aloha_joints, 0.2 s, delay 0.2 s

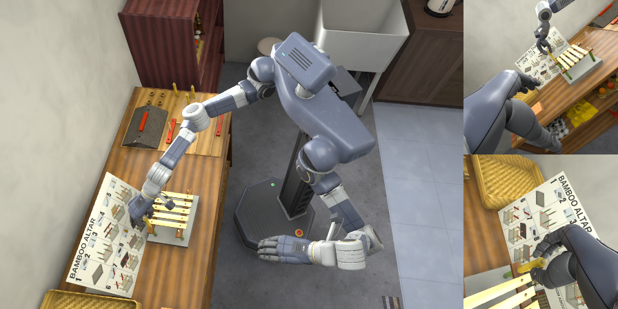R joints -8 82 -69 38 49 -63 31, 691 76 229, 2 0 -100, 96 27 1, 16, tips 15 32 125, 24 62 125, 6 63 125, -10 41 60, -22 40 55. L joints 100 70 -38 101 113 -104 -31, 313 409 395, 19 -15 -97, -77 60 -24, 96, tips 15 12 123, 21 -106 124, 4 -106 125, -13 -107 122, -28 -104 102. Torso joints 624. Base. Camera 550 594 1374, -20 -49 -85, -92 38 0
[1.752, 1.228, -0.661, 1.763, 1.978, -1.808, -0.545, 1.00, 0.015, 0.012, 0.123, 0.021, -0.106, 0.124, 0.004, -0.106, 0.125, -0.013, -0.107, 0.122, -0.028, -0.104, 0.102, -0.139, 1.429, -1.197, 0.666, 0.856, -1.105, 0.544, 0.16, 0.015, 0.032, 0.125, 0.024, 0.062, 0.125, 0.006, 0.063, 0.125, -0.010, 0.041, 0.060, -0.022, 0.040, 0.055, 0.624, 0.000, 0.000, 0.000]

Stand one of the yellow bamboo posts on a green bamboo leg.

[1.752, 1.227, -0.662, 1.763, 1.978, -1.808, -0.546, 1.00, 0.015, 0.012, 0.123, 0.021, -0.106, 0.124, 0.004, -0.106, 0.125, -0.013, -0.107, 0.122, -0.028, -0.104, 0.102, -0.142, 1.466, -1.172, 0.660, 0.876, -1.151, 0.522, 0.05, 0.015, 0.038, 0.125, 0.024, 0.057, 0.126, 0.006, 0.057, 0.125, -0.010, 0.040, 0.067, -0.021, 0.039, 0.060, 0.624, 0.000, 0.000, 0.000]
